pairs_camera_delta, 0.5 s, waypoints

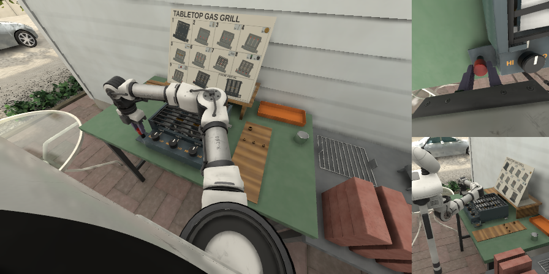R -324 -36 673, 0 64 77, 91 32 -27, 28. Base. Head 24 50. Camera 1426, 0 -64 -77

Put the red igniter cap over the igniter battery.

position x=+0 y=+2 z=+4 rotation rx=+0.0 ry=+39.2 rz=+46.6 grip=-28 | base forward=+0 left=+0 turn_left=+0.0
